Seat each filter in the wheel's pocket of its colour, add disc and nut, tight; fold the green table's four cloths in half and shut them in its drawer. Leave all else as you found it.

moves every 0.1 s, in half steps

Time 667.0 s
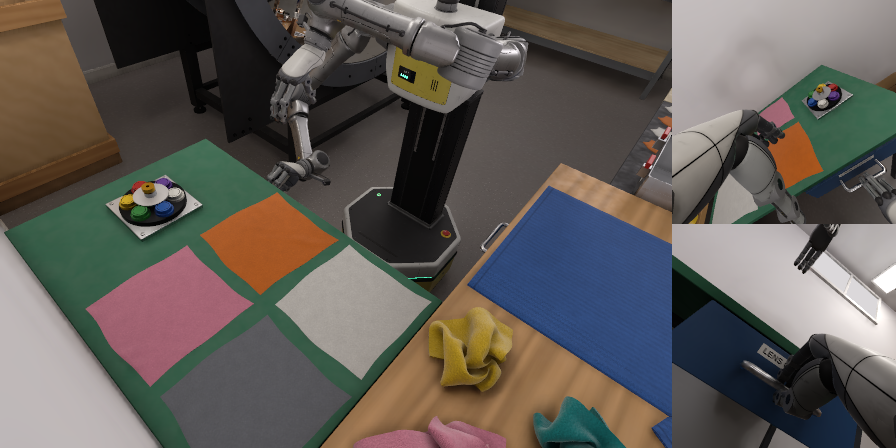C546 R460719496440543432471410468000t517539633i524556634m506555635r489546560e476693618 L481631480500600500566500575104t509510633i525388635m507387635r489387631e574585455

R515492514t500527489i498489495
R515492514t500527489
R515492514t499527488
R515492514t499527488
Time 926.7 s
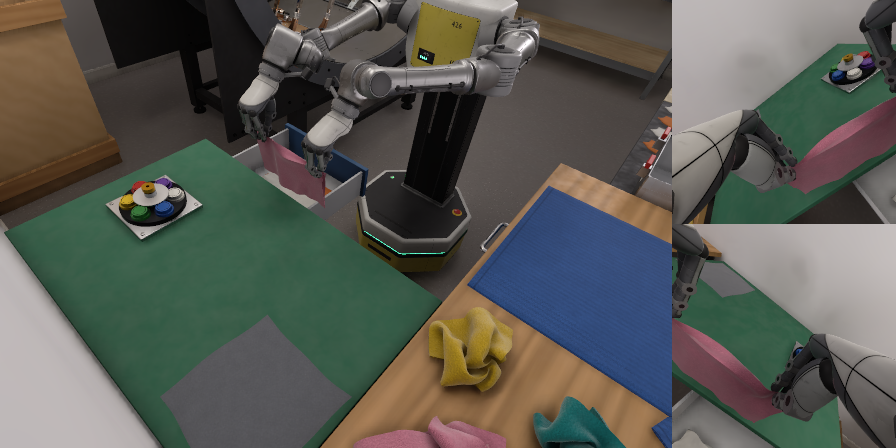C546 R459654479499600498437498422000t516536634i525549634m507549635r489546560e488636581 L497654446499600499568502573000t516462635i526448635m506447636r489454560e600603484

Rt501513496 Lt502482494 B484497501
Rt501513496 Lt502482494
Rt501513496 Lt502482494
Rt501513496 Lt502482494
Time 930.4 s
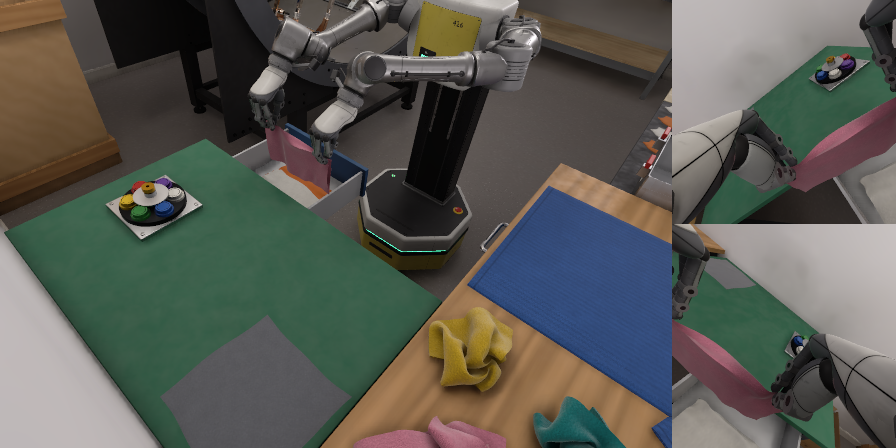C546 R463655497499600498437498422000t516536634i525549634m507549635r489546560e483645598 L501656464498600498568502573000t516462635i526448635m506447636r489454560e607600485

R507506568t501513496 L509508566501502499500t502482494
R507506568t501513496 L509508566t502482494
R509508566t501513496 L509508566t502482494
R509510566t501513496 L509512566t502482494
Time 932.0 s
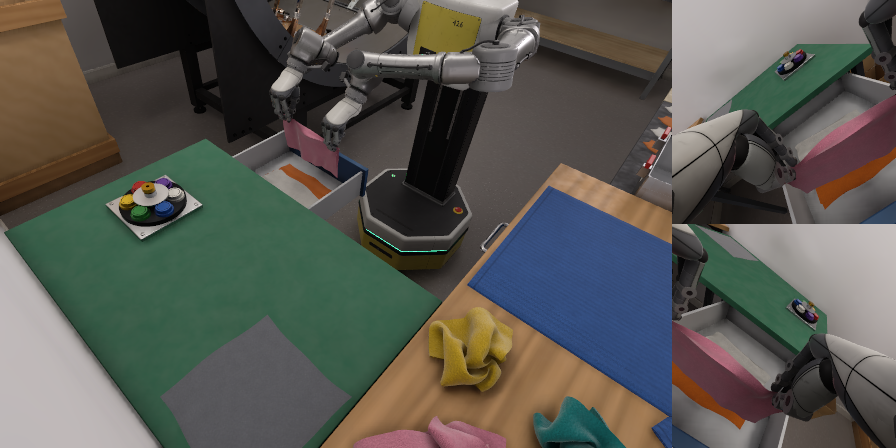C546 R470678542499600498436498423000t516536634i525549634m507549635r489546560e480670640 L508679508498600498570502572000t516462635i526448635m506447636r489454560e601603488

R501526501t501513496 L504528501t502483495
R503518500t501513496 L503518500t502483494
R503508500t501513496 L503508500t502483494
Rt501513496 Lt502483494
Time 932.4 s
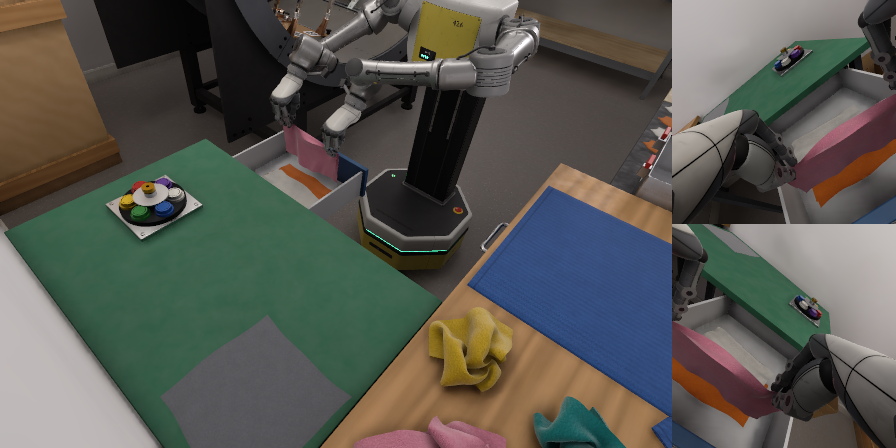C546 R470682542499600499436498423000t516536634i525549634m507549635r489546560e481672641 L508684508498600499570502572000t516462635i526448635m506447636r489454560e600606488

Rt501513496 Lt502483494
R501498501t501513496 Lt502483494
Rt501513496 Lt502483494
Rt501513496 Lt502483494
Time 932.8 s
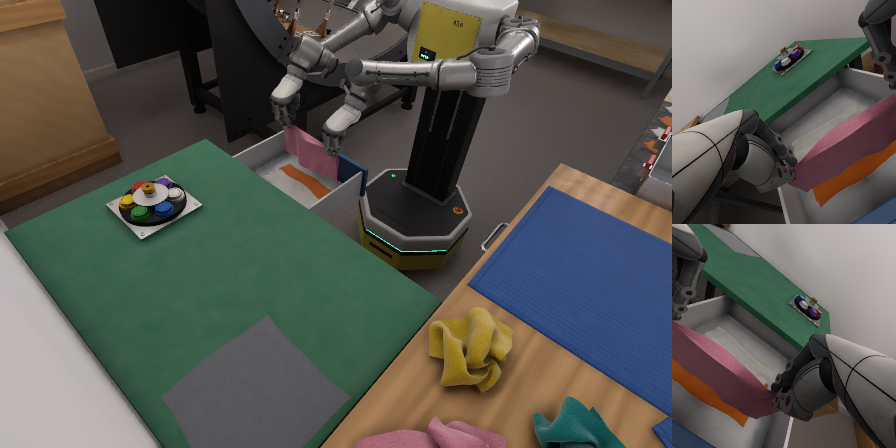C546 R470682542499600498436498423000t516536634i525549634m507549635r489546560e481672642 L508684508498600499570502572000t516462635i526448635m506447636r489454560e600606488

Rt501513496 Lt502483494
Rt501513496 Lt502483495
Rt501513496 Lt502483495
Rt501513496 Lt502483494
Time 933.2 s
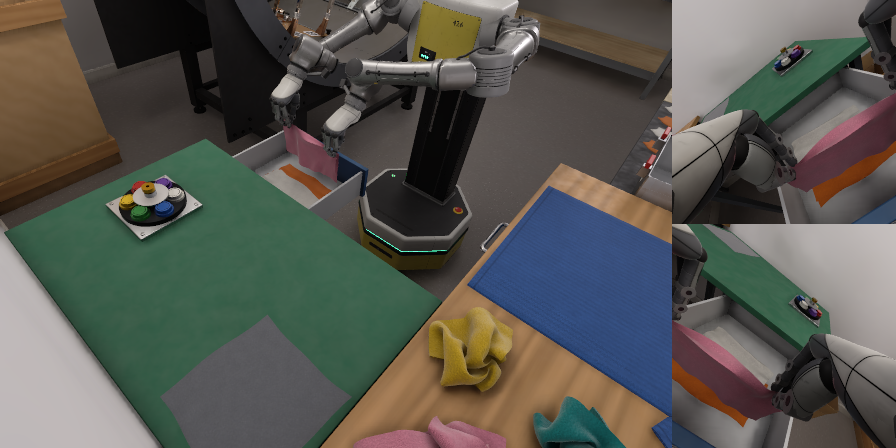C546 R470682542499600498436498423000t516536634i525549634m507549635r489546560e481672642 L508684508498600499570502572000t516462635i526448635m506447636r489454560e600606488

Rt501513496 Lt502483494
Rt501513496 Lt502483494
Rt501513496 Lt502483494
Rt501513496 Lt502483494
Rt501513496 Lt502483494
Rt501513496 Lt502483494
Rt501513496 Lt502483494
Rt501513496 Lt502483494
Rt501513496 Lt502483494
Rt501513496 Lt502483495
Rt501513496 Lt502483495
Rt501513496 Lt502483494
Rt501513496 Lt502483494
Rt501513496 L504500501t502483494
R503504500t501513496 L504506501t502483494
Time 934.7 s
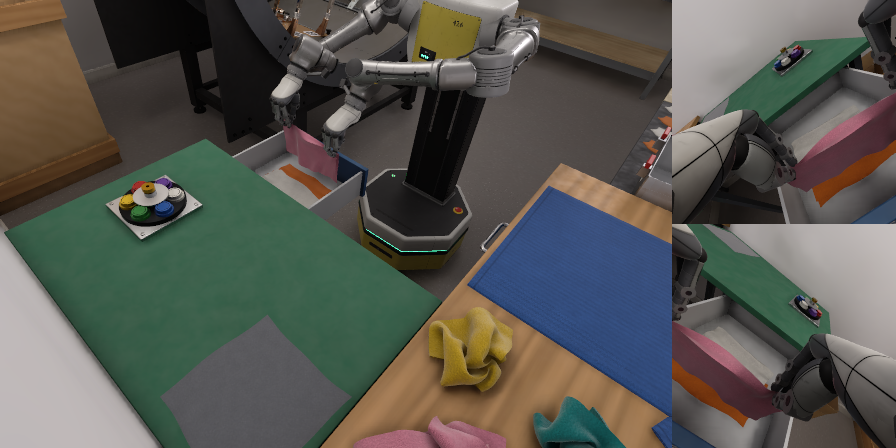C546 R470682542499600498436498423000t516536634i525549634m507549635r489546560e481672642 L508684508498600499570502572000t516462635i526448635m506447636r489454560e600606488

R503512500t501513496 L503512500t502483494
R503522500t501513496 L501522499t502483494
R500528500t501513496 L501528499t502483494
R499532499t501513496 L500532497t502483494
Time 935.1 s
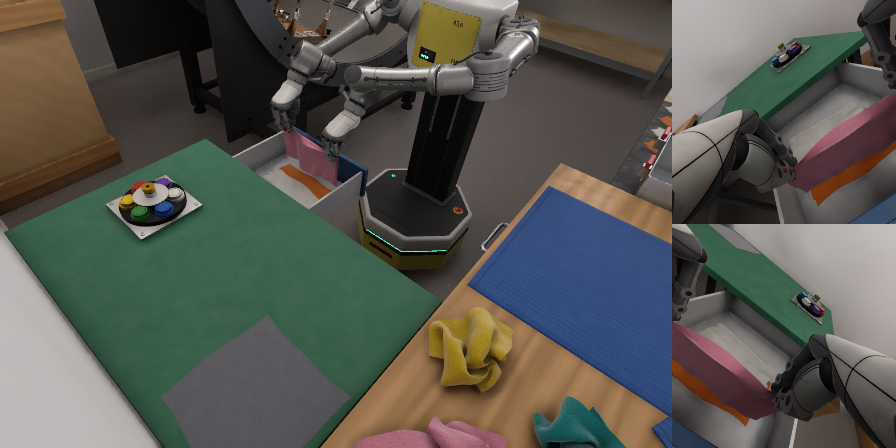C546 R470688542499600499436498423000t516536634i525549634m507549635r489546560e483674643 L508689508499600499570502572000t516462635i526448635m506447636r489454560e599609488

R496532493t501513496 L497532492500500500500t502483494
R487534482t501513496 L485534481t502483495
R474536470t501513496 L475536468t502483495
R464538460t501513496 L465538458t502483494
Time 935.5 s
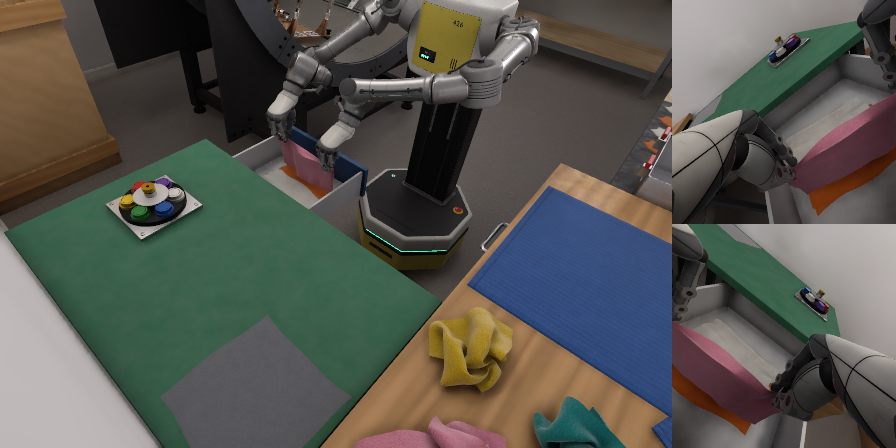C546 R467694538499600499436499423000t516536634i525549634m507549635r489546560e484676641 L504696505499600499570501572000t516462635i526448635m506447636r489454560e597614489

R461540454t501513496 L462540453t502483494
R462540456t501513496 L462542456t502483494
R466538463t501513496 L468540461t502483494
R478528477t501513496 L479532472t502483494
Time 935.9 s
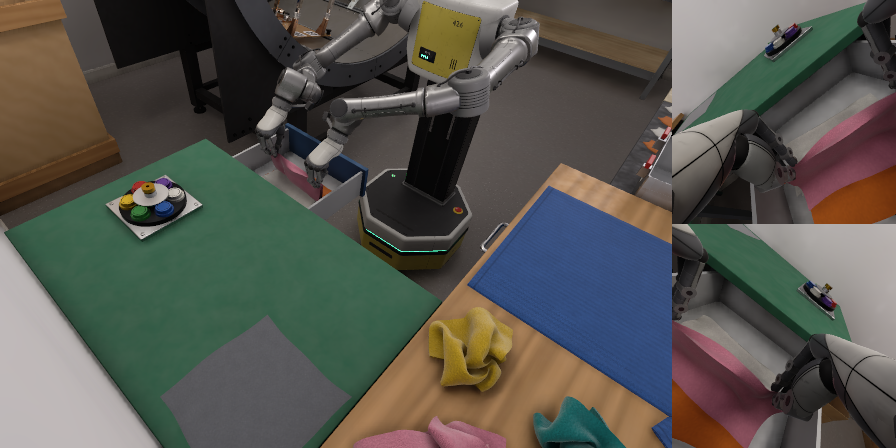C546 R458704529499600499436499423000t516536634i525549634m507549635r489546560e486677635 L496706495500600499570501572000t516462635i527448635m506447636r489454560e593621492

R488516486t501513496 L490518485t502483494
R497506494t501513496 L498506493t502483494
Rt501513496 Lt502483494
Rt501513496 Lt502483494
Rt501513496 L503498500t502483494
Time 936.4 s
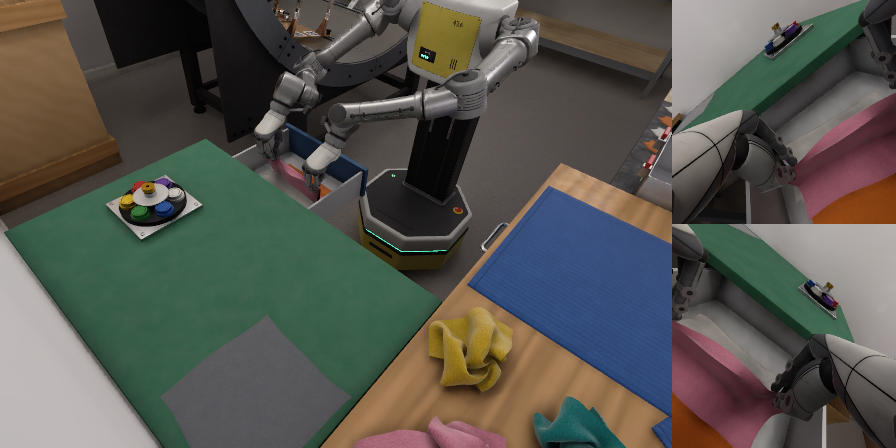C546 R457706528499600499436498423000t516536634i525549634m507549635r489546560e486677633 L495708494499600499570502572000t517461635i527448635m506447636r489454560e592624493

Rt501513496 Lt502483494
Rt501513496 Lt502483494
R501498499t501513496 L503500500t502483494
R500506497t501513496 L498506496t502483494
R496514493t501513496 L495512490t502483494
R491522489t501513496e501498487 L490518485t502483494
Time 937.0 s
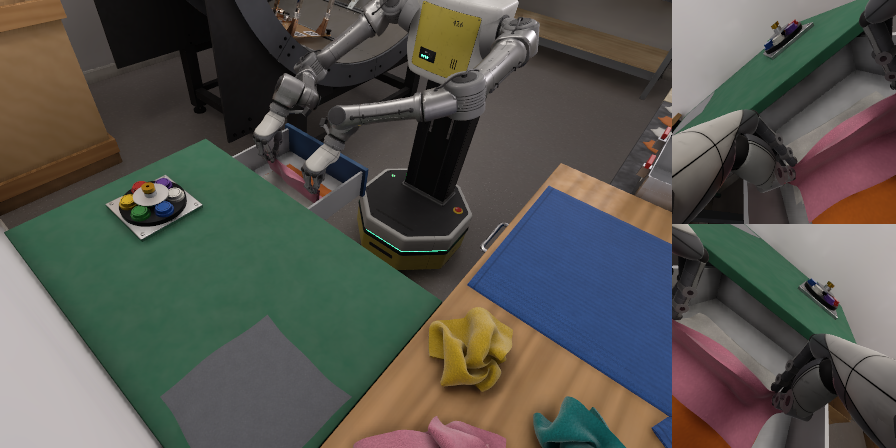C546 R456708527499600499436498423000t516536634i525549634m507549635r489546560e487678633 L494709493499600499570502572000t517461635i527448635m506447636r489454560e592625494

R487526485t501513496 L485522481t502483494
R484530482t501513496 L482526478t502483494
R481530479t501513496 L481528476t502483494
R482530478t501513496 L481528476t502483494
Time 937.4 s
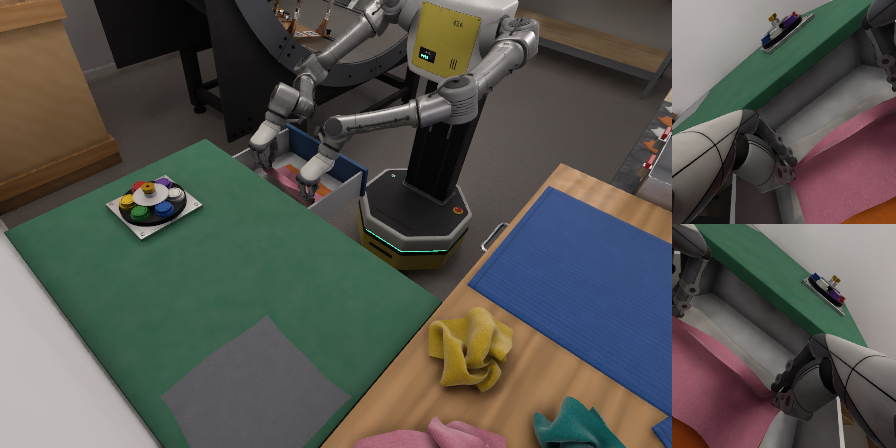C546 R453714523499600499436499423000t516536634i525549634m507549635r489546560e487677629 L490715488499600499570501572000t517461635i527448635m506447636r489454560e589630497

R484528479t501513496 L482526478t502483494
R485524483t501513496 L485522481t502483494
R488518486t501513496 L488514486t502483494
R493510490t501513496 L494508489t502483494
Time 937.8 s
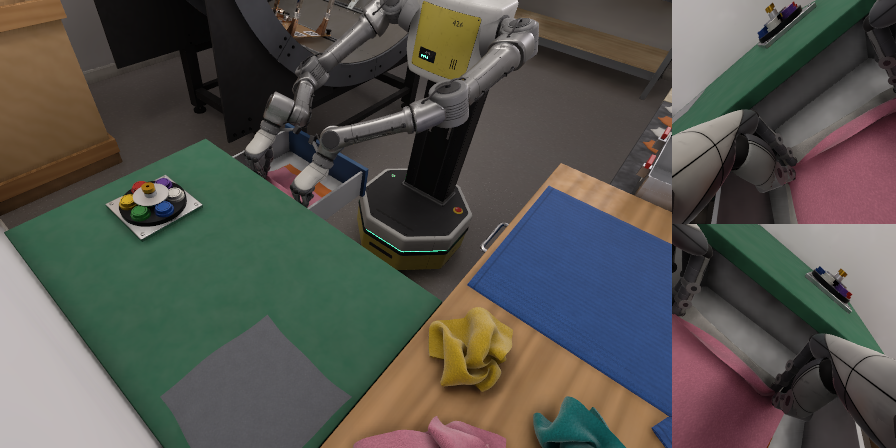C546 R449720519499600499436499423000t516536634i525549634m507549635r489546560e489678625 L486720484499600499570501572000t517461635i527448635m506447636r489454560e585635501

R497504494t501513496 L497504494t502483494
Rt501513496 Lt502483494
Rt501513496 Lt502483494
Rt501513496 Lt502483494
Rt501513496 Lt502483494
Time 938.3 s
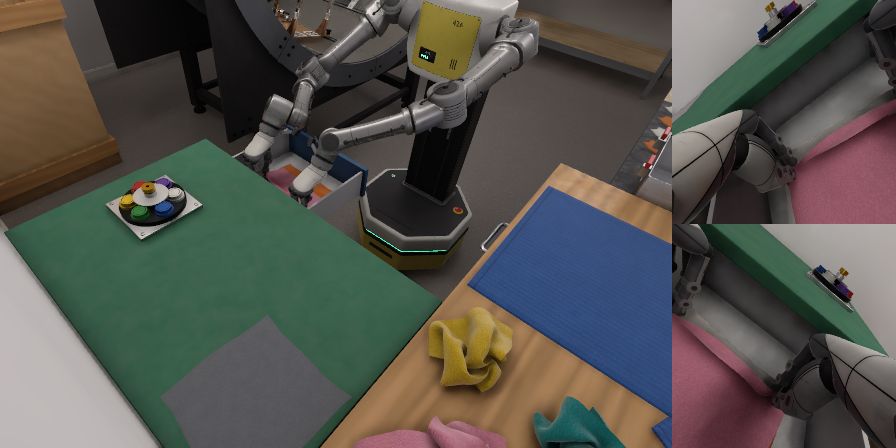C546 R448720518499600499436498423000t516536634i525549634m507549635r489546560e489678624 L485720483499600499570502572000t517461635i527448635m506447636r489454560e585636502

Rt501513496 Lt502483494
Rt501513496 Lt502483494
Rt501512496i498496498 Lt502483495
Rt500508498i500502500m499502499r500499503 Lt501490497i498500500m500500498r500501503
Rt500500499i501513503m500514501r500497507 Lt500501499i501490501m500490499r500503507
Rt499496500i501520502m500517501r500497508 Lt499508499i501482501m500483499r500503508
Rt499494501i501521501m500518501r500498507 Lt498510500i500484500m500484500r500502507
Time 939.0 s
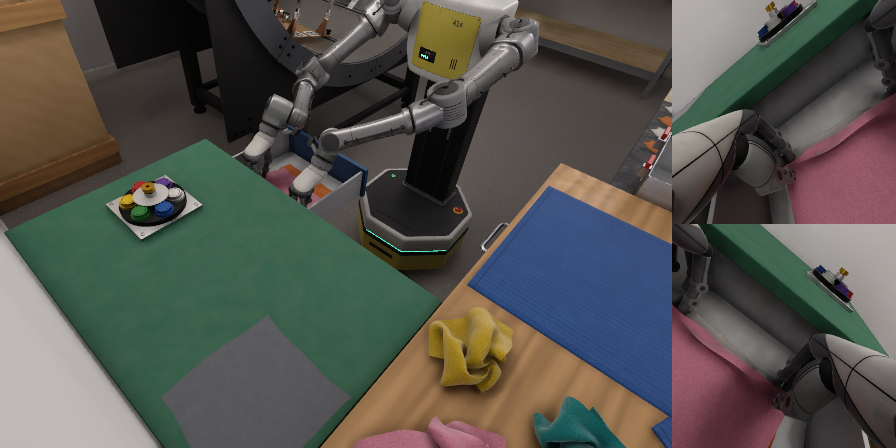C546 R448720518499600499436498423012t516534633i526562637m507564635r489543567e489678624 L485720483499600499570502572014t516465634i527435636m506434635r489457567e585636502

Ri500513499m500510500r500500505 Li499490499m500491500r500500505
Lt500503500
Ri500501500
L503498500i500501500
R501496499499500501500 L501498499499500501500i500501500
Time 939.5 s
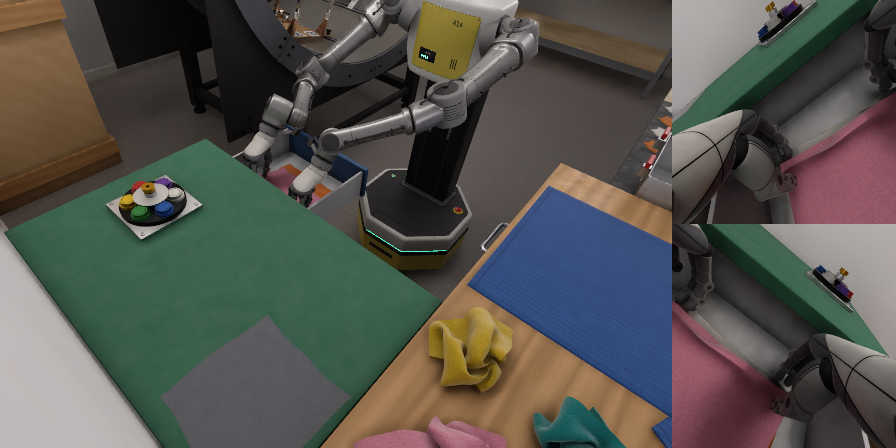C546 R448720518499600499436498423024t515530634i526571636m507571635r489543571e489678624 L485720483499600499570502572025t515470634i526429635m506429635r489457571e585636502

R500496497497500503500 L501498499497500503500
R498498496494500506500 L500496497494500506500
R497498494490500507500 L497496494492500509500
R494496492489500509500 L496496493490500510500
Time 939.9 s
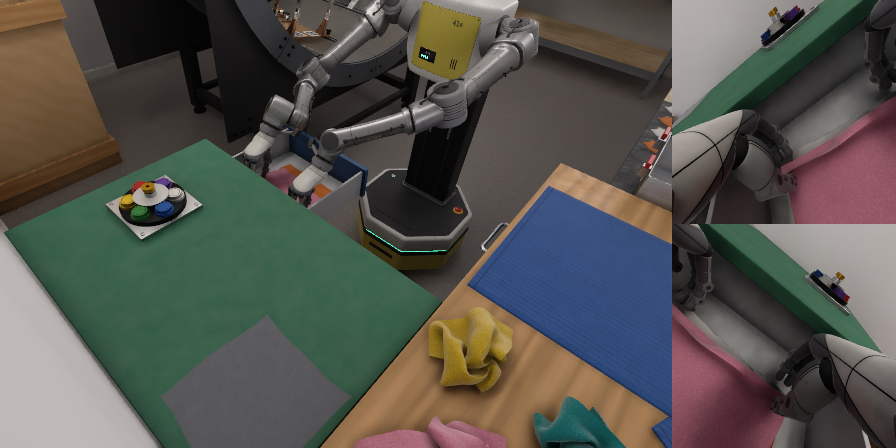C546 R448720517496600496436494423024t515530634i526571636m507571635r489543571e490679625 L484720482496600496570506572024t515470634i526430635m506429635r489457571e585635502

R493496490489500509500 L494496492490500510500
R493498490492500509500 L493496490492500509500
R494498492493500507500 L494498492493500507500
R497498494494500506500 L497498494494500506500
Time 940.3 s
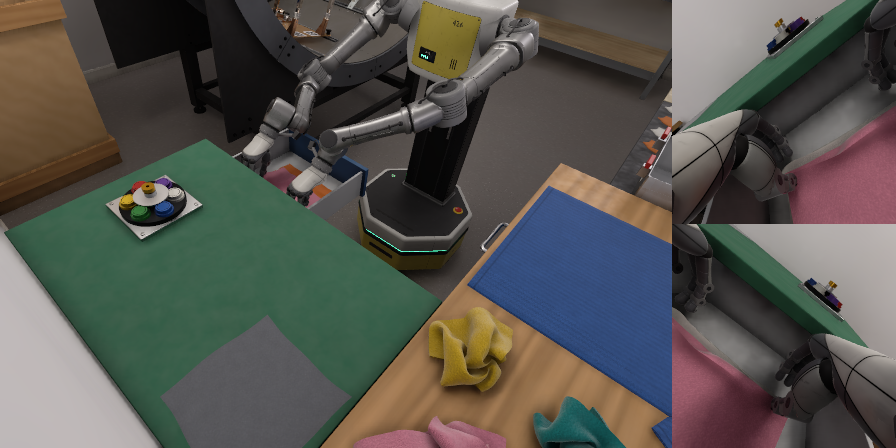C546 R445720515490599488437485424024t515530634i526571636m507571635r489543571e491680625 L482720480489599489569515571024t515470634i526430635m506429635r489457571e584635502

R500498497 L500498497
hold
hold
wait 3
L506496500
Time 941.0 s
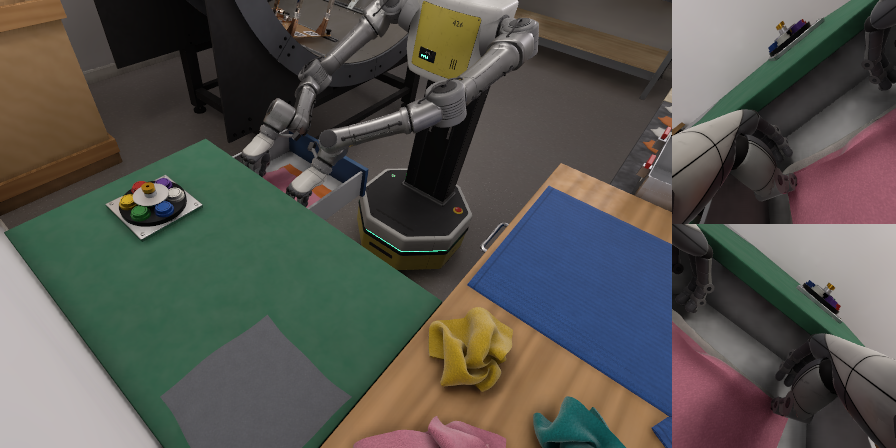C546 R445720514489599487437483424024t515530634i526571636m507571635r489543571e491681625 L481720479488599488569517571024t515470634i526430635m506429635r489457571e584635502

hold
hold
L503498500
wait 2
R501494501 L504494501
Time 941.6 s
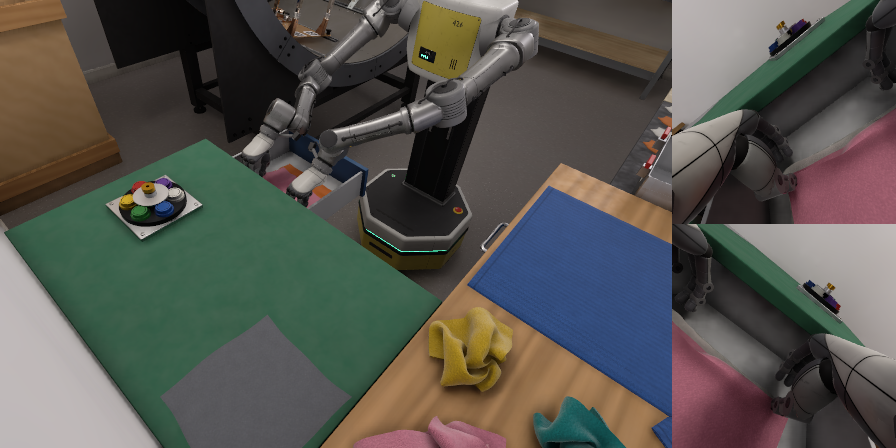C546 R445720514489599487437483424024t515530634i526571636m507571635r489543571e491681625 L482720479488599488569517571024t515470634i526430635m506429635r489457571e584635502

R503488503 L506488503
R506478506 L510478507
R510470510 L513470512
R516462515 L517462519
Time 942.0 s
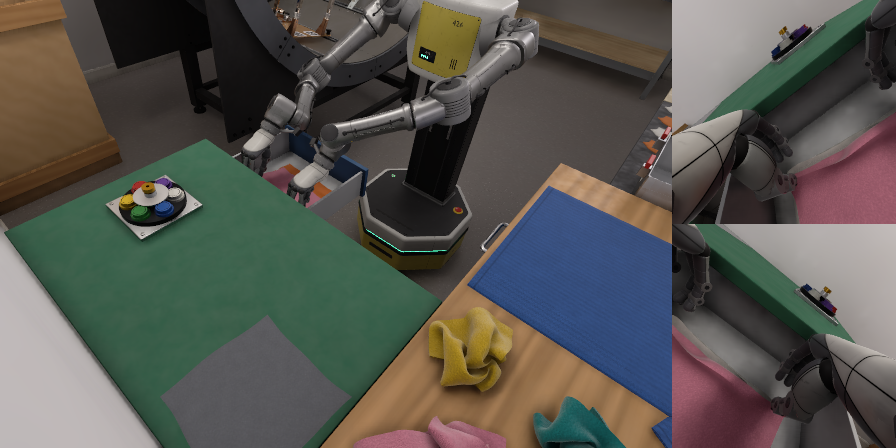C546 R446716516489599487437483424024t515530634i526571636m507571635r489543571e490680627 L483716481488598488569517571024t515470634i526430635m506429635r489457571e586632500

R520456519 L523458522
R520452519501500499500e486488515 L523454525501500499500
R517450517503500497500e480480506 L522452521504500496500t500501500i500498500m500499500
R514446511506500494500t500499500i500501500m500501500 L516448518506500494500
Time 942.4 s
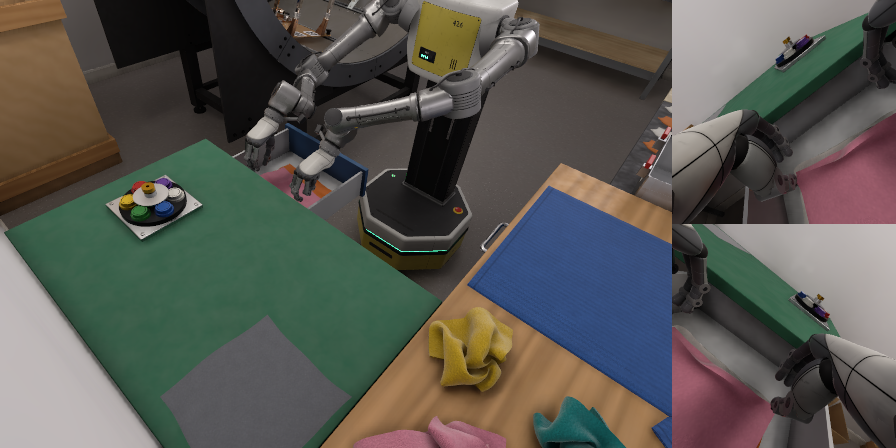C546 R449708519490599487437484424024t515530634i526571636m507571635r489543571e488678630 L487708485488599489569516571025t515470634i526429635m506429635r489457571e589625496

R510444507508500494500t500501500i500499500m500499500 L510444512507500493500t500501500
R509442503508500494500t500497500i500503500m500503500 L507444507507500493500t500502500i500498500m500498500
R509444503508500494500t500501500i500500499m500499500 L506442506507500493500
R507444504508500494500t500497500i500503500m500503500 L506442506507500493500t499503500i500497500m500497500
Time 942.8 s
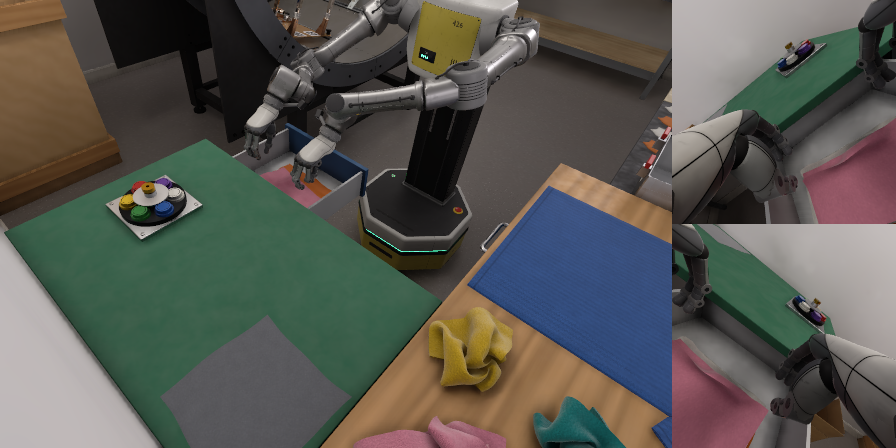C546 R451697520494600492436490424027t515529634i526572635m507572635r489543571e484673628 L488697487493600493569510571029t515472634i526427635m507427635r489457571e591618494

R506442503507500493500t500500499i499500500m499500500 L506442506507500493500t500501500i500499500m500499500
R506446503506500494500t499496500i500503500m500504500 L504448504507500493500t499503500i500497500m500497500
R507454501507500496500t500499500i500501500m500501500 L504452504506500494500t500501500i500499500m500499500
R506464503506500497500t499497500i500503500m500503500 L504464504504500496500t499504500i500497500m500496500
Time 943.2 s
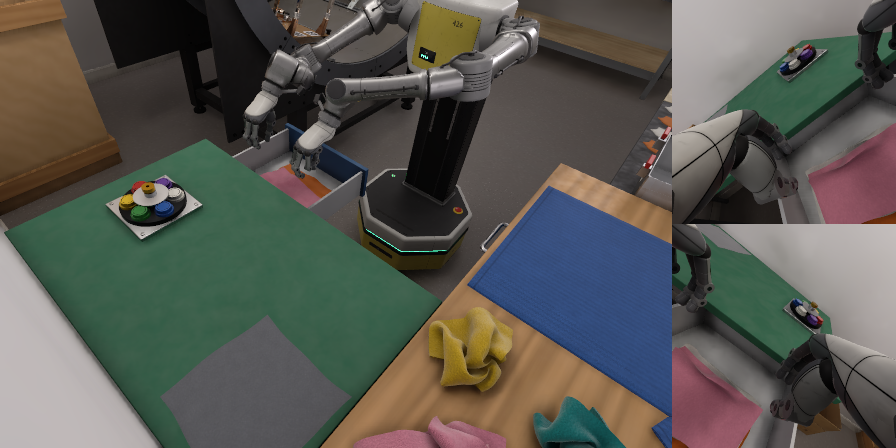C546 R452685521498600498436497424031t515527634i525574635m507575635r489543571e481667625 L489685488498600497570503572034t514474634i526424635m507424635r489457571e591612494

R504474501503500497500t499496500i500504500m500504500 L504476501
R503484500i500504500 L503486500503500500500i500498500
R503492500
hold
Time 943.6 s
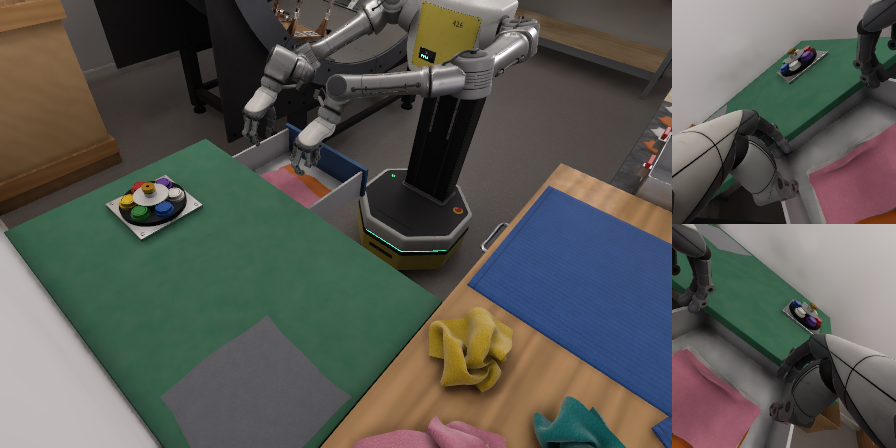C546 R452683521499600498436498424039t514523634i525578635m507579635r489543571e480665624 L489683488499600499570502572040t514477634i526422635m507421635r489457571e592610493

hold
L504496501
R507496496 L508496497
R512496490 L514496488
R521494478 L521496478
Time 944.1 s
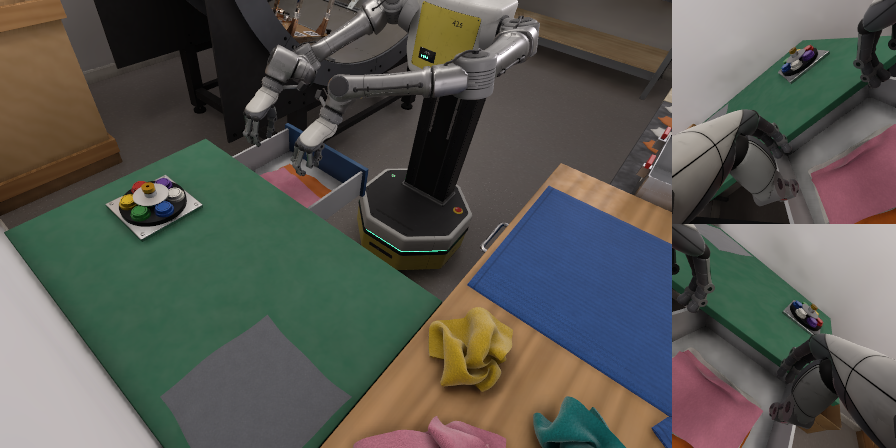C546 R453683520499600498436498424039t514523634i525578635m507579635r489543571e480665623 L491683486499600499570502572040t514477634i526422635m507421635r489457571e593610493

R530494468 L529494470
R541492456 L540492458
R548490449 L550490451
R555488442e518486440 L555490442
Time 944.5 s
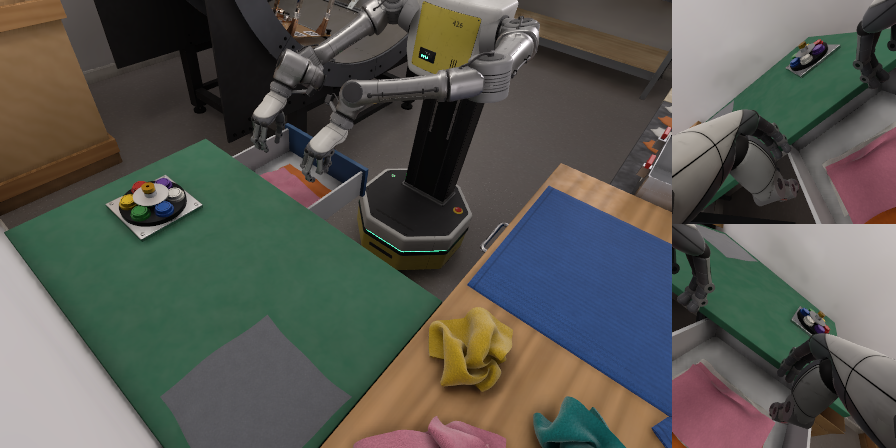C546 R462682510499600498436498424039t514523634i525578635m507579635r489543571e483665615 L499681477498600499570502572040t514477634i526422635m507421635r489457571e601609488

R559488438500498500500 L558490439
R559488438 L559490438500498500500
R559488438 L559488438
R558486436 L559488438
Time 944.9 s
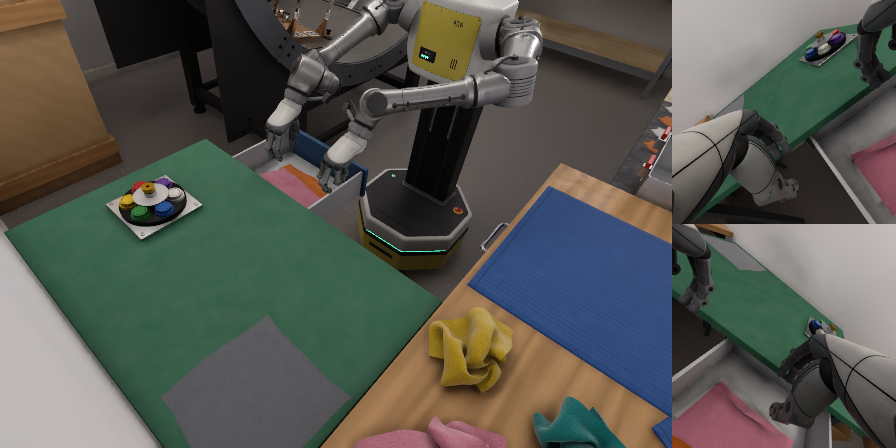C546 R473680497499600499436499423039t514523634i525578635m507579635r489543571e488662602 L510680464498600499569502572040t514477634i526422635m507421635r489457571e613607482

R559488438 L558488439
R558490439 L558488439
R556488438 L558488439
R556488438 L558488439
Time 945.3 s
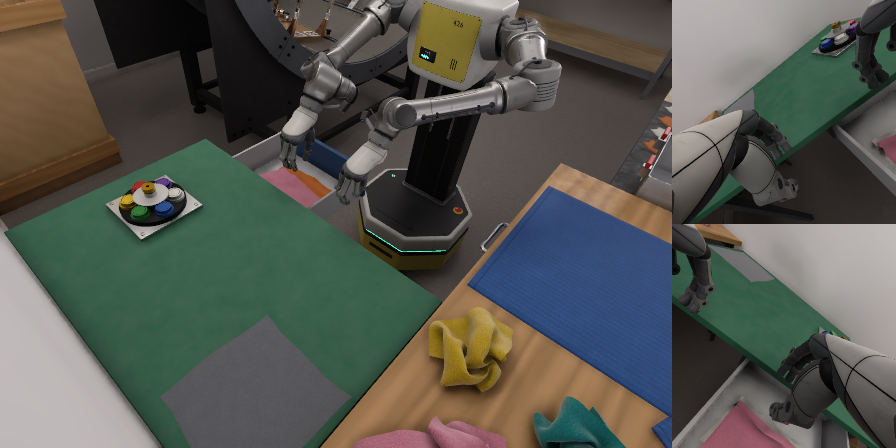C546 R485678484499600499436499423039t514523634i525578635m507579635r489543571e496659589 L522678451498600499569502572040t514477634i526422635m507421635r489457571e625607478

R558488439499498501500 L558490439
R558488439e542470441 L556490438500498500500
R558488439e544466442 L555488439
R552488442 L554488443
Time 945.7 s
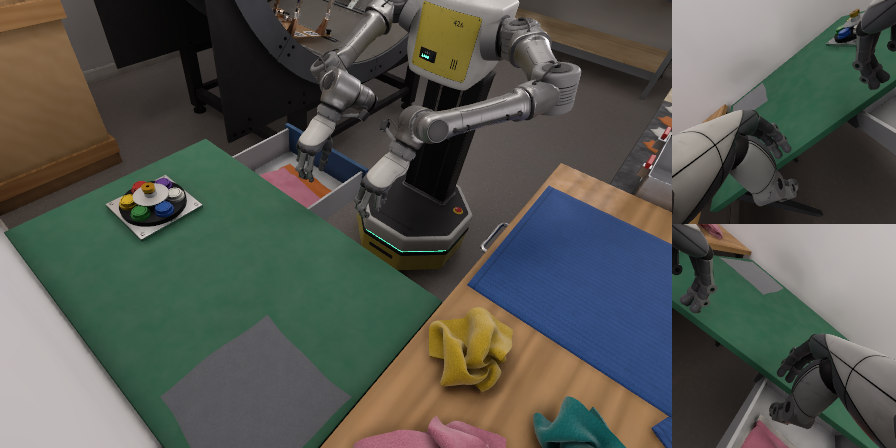C546 R497676471499600499437499422039t514523634i525579635m507579635r489543571e504653578 L534676438498600499568502573040t514477634i526422635m507421635r489457571e635607475

R550490448 L550490448
R541490456 L541490456
R532492467 L533492468
R521494478 L522494480
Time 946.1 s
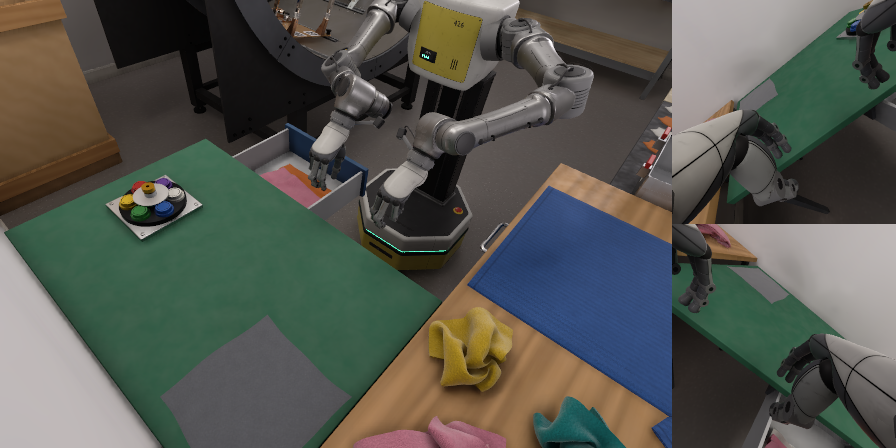C546 R505675461499600499437498423039t514523634i525579635m507579635r489543571e513648569 L542675429498600499568502573040t514477634i526422635m507421635r489457571e642608475

R515496487 L514496488
R506496497500498500500 L506496497
hold
L500496503
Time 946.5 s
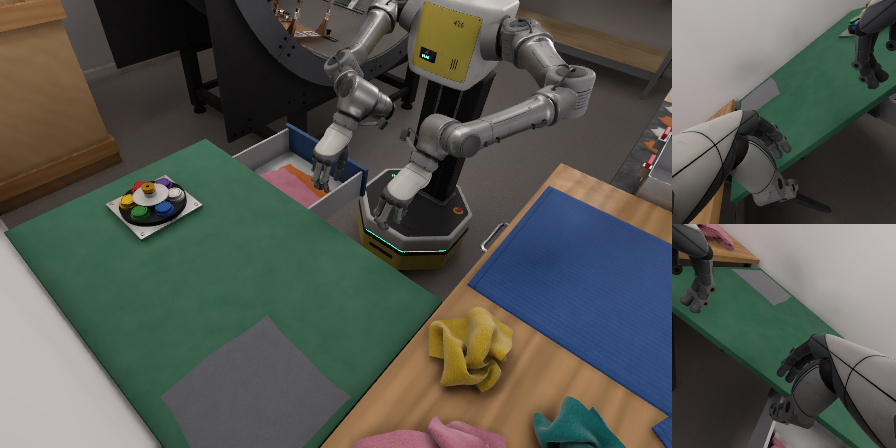C546 R506674460499600499437499422039t514523634i525579635m507579635r489543571e515646567 L543674428498600499568502573040t514477634i526422635m507421635r489457571e643609474

R502498504
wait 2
L499498504
R500498506 L497498506
hold
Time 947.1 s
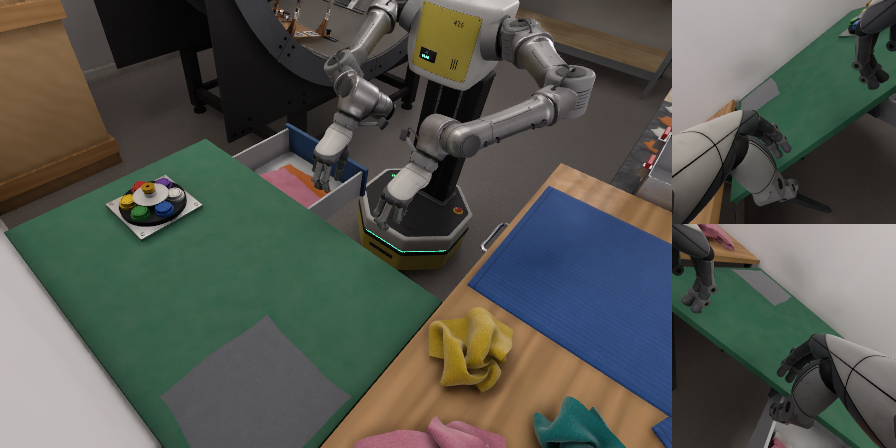C546 R506674460499600499438499422039t514523634i525579635m507579635r489543571e515646567 L543674428498600499568502573040t514477634i526422635m507421635r489457571e643609474

L499496504
hold
hold
B501500500
B504502500
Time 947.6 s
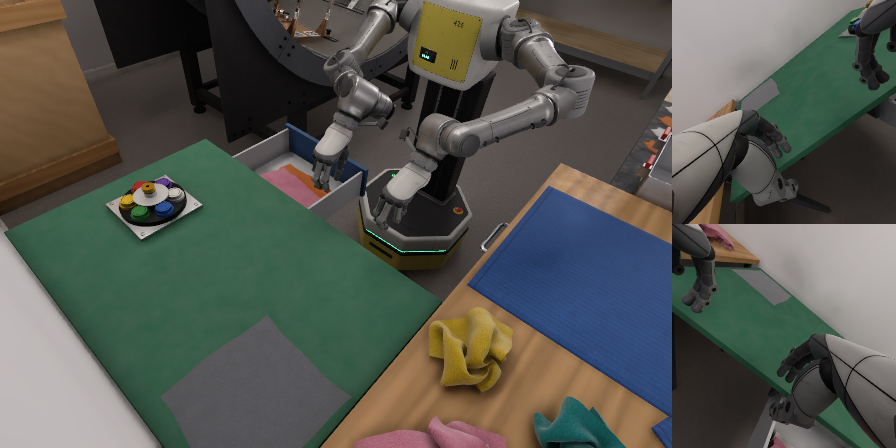C546 R506674460499600499437499422039t514523634i525579635m507579635r489543571e515647567 L543674428498600499568502573040t514477634i526422635m507421635r489457571e643609474

B509503500
B515505499
B520507499
B525509499
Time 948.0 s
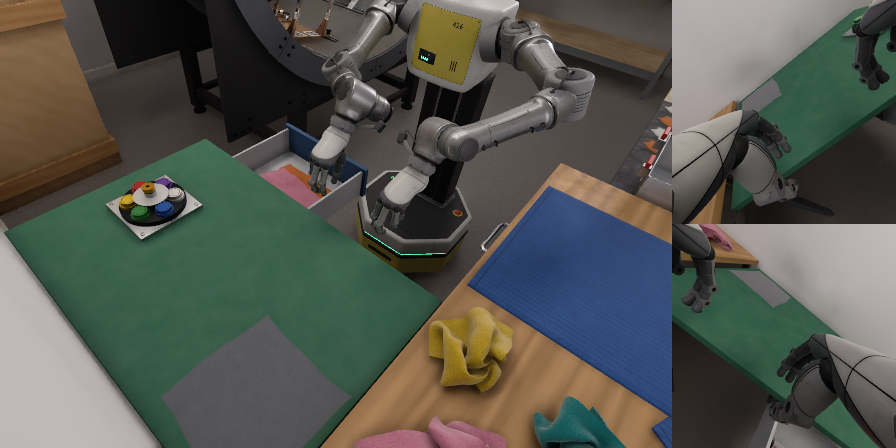C546 R504674455499600499437498422039t514523634i525579635m507579635r489543571e513646562 L540674423498600499569502573040t514477634i526422635m507421635r489457571e640609469

B529510499
B533512499
R499498504 B537514499
B541515498
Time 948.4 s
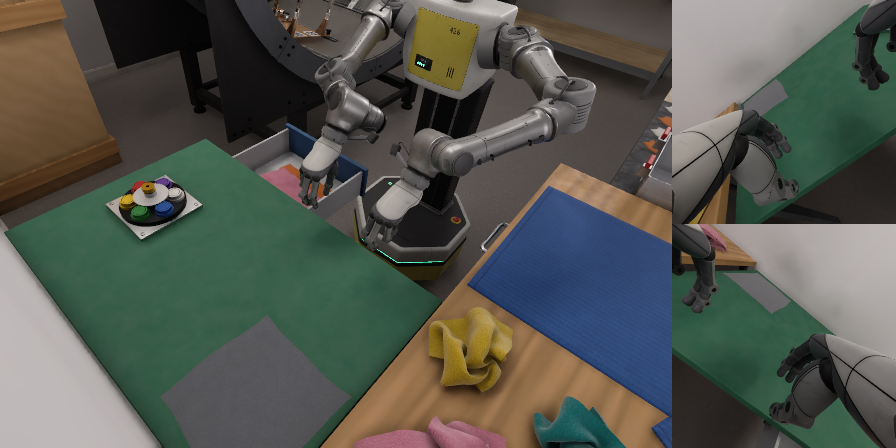C546 R498674442499600499437498422039t514523634i525579635m507579635r489543571e508646549 L535674410498600499569502573040t514477634i526422635m507421635r489457571e635609456

B545516498
B547517498
B550518498
B552518498
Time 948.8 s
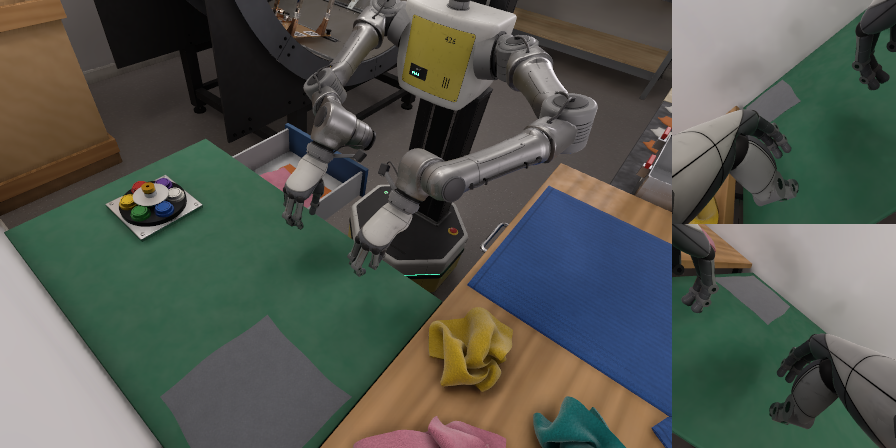C546 R490674424499600499437499423039t514523634i525579635m507579635r489543571e500647531 L526675391498600499569502572040t514477634i526422635m507421635r489457571e627609436

B554519498
B554519498
B555520498
B555520498
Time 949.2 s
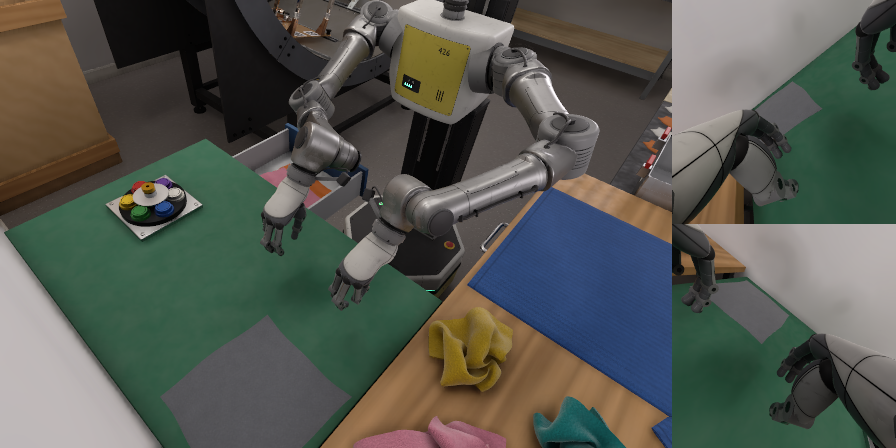C546 R480674402499600499436499423039t514523634i525579635m507579635r489543571e491647509 L516674369498600499570502572040t514477634i526422635m507421635r489457571e617609414

B554519498
B553519498
B552519499
B551518498
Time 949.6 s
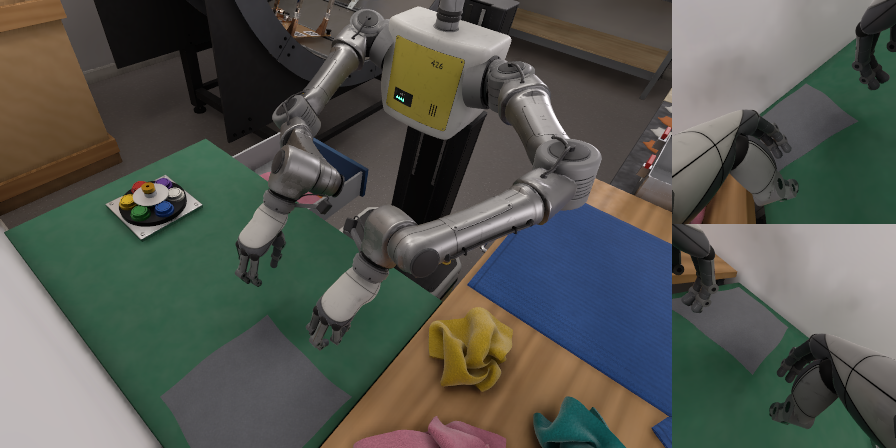C546 R470674381499600499436499423039t514523634i525579635m507579635r489543571e482647488 L506674348498600499570502571040t514477634i526422635m507421635r489457571e607608392

B548517498
B545516498
B542515499
B538513499
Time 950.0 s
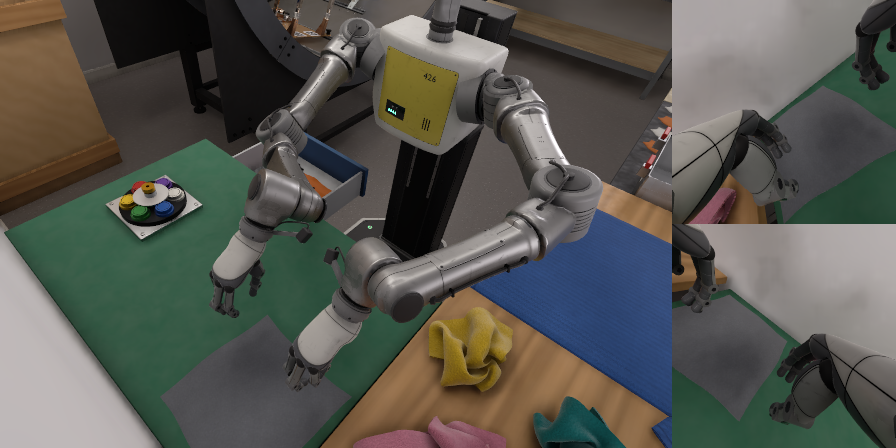C546 R462674363499600499435499424039t514523634i525579635m507579635r489543571e474647470 L498675330498600499570502571040t514477634i526422635m507421635r489457571e599608374

B535512499
B530511499
B526510499
B521508499
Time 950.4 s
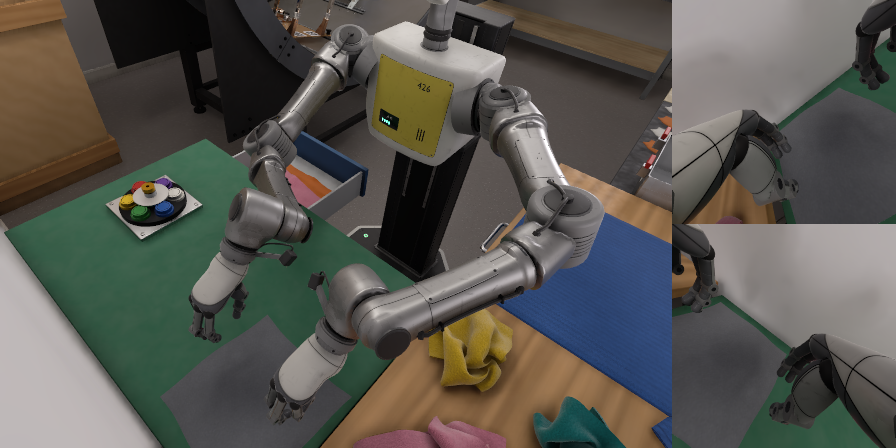C546 R456675351499600499435499424039t514523634i525579635m507579635r489543571e468647458 L492675317498600499571502571040t514477634i526422635m507421635r489457571e593608361

B516505499
B510503500
B505502500
hold
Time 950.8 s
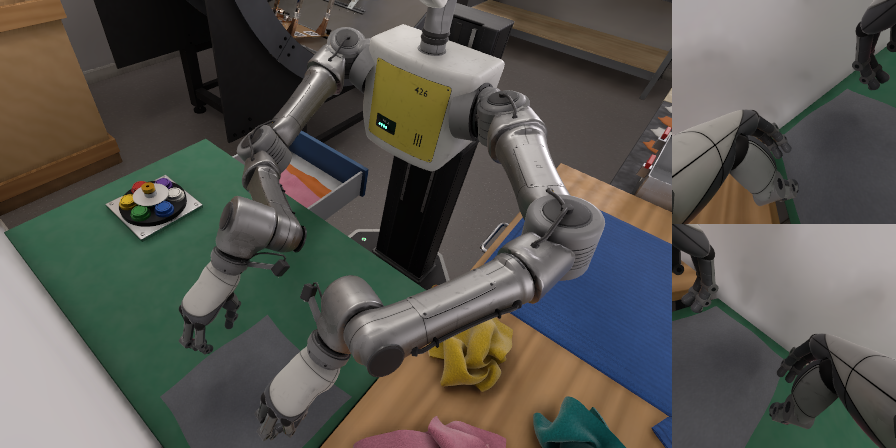C546 R454674346499600499435499424039t514523634i525579635m507579635r489543571e466647453 L490674313499600499571502571040t514477634i526422635m507421635r489457571e591608356

hold
hold
hold
R499506501 L500506500
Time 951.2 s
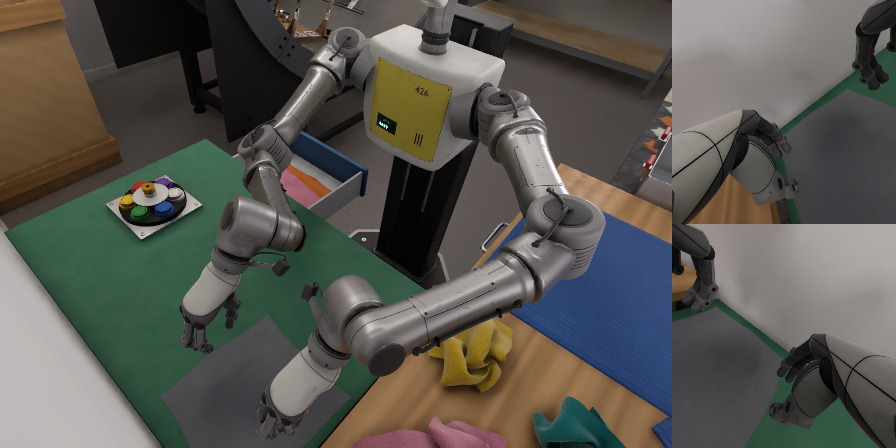C546 R454674346499600499435499424039t514523634i525579635m507579635r489543571e466647453 L490674313498600499571502571040t514477634i526422635m507421635r489457571e591609356

R501516499500502500500 L501516499
R504532496 L501532493500502500500
R506544494500504500500 L501544490501504499500
R504550493499504499500 L501552487
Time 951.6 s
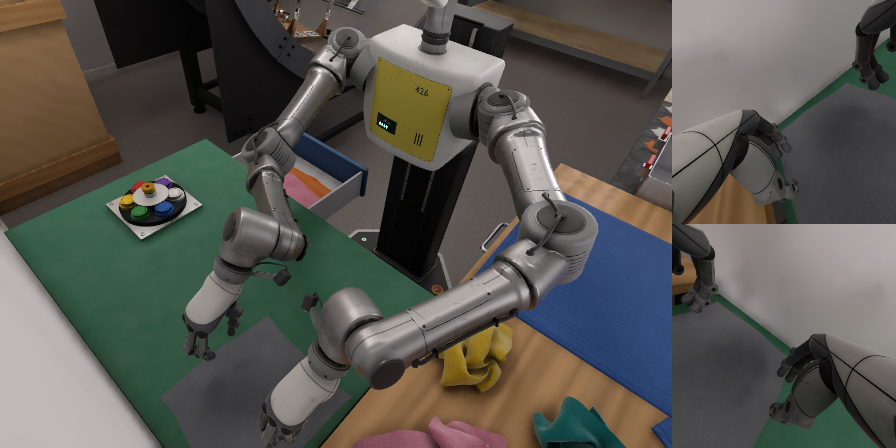C546 R455679345499600499434499425039t514523634i525579635m507579635r489543571e469649452 L490679311499600499571501570040t514477634i526422635m507421635r489457571e590613356

R503548491499504499500 L501548487499502499500
R503538494 L501538493
R501524499 L500524497
R501514501499500501500 L500514500
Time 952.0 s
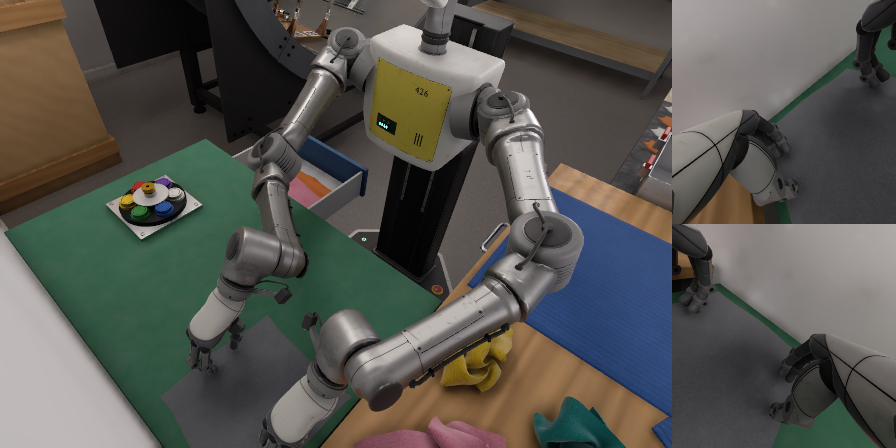C546 R455689343499600499433499426039t514523634i525579635m507579635r489543571e472651451 L490689308500600499572501569040t514477634i526422635m507421635r489457571e588618356

R503510503 L500508503
R502508504 L502506504
L500504503
R500500503
